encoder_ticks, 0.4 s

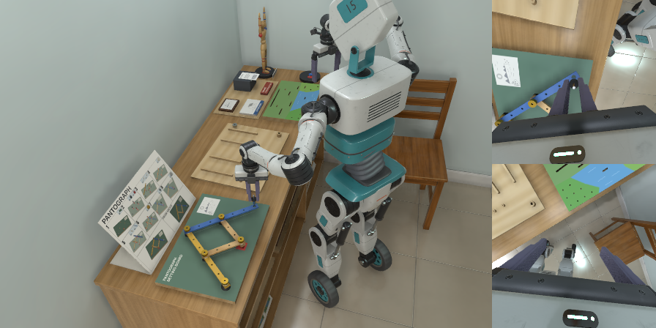R joints 108 37 -88 105 -72 99 -111, 417 -143 331, 0 0 -100, 0 -100 0, 128. L joints 85 134 -110 135 -105 71 -32, 132 483 106, 0 0 -100, -57 -82 0, 20. Torso joints 392. Base. Camera -909 1079 1344, 66 -36 -66, -54 -84 -8
3279,2472,1051,3243,1224,3174,790,128,3014,3572,799,3585,856,2857,1684,20,392,0,0,2048

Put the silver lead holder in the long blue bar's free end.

3279,2472,1051,3243,1224,3174,790,128,3014,3560,777,3576,841,2839,1691,14,392,0,0,2048
